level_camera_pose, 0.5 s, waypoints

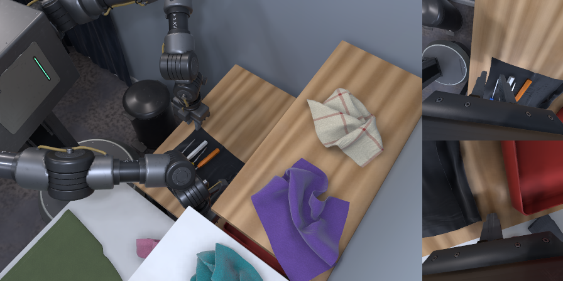R -37 1026 271, 17 98 -8, 76 -18 -63, 0. L -85 984 586, 0 100 -1, 78 -1 -63, 27. Base. Camera 1842, -2 88 47, 100 3 0
R491756318517598492576482437000 L479746396500600499578499437027 B500500500

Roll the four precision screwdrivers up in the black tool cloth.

R491756317519598491575480438004 L477747398500600500577500436027
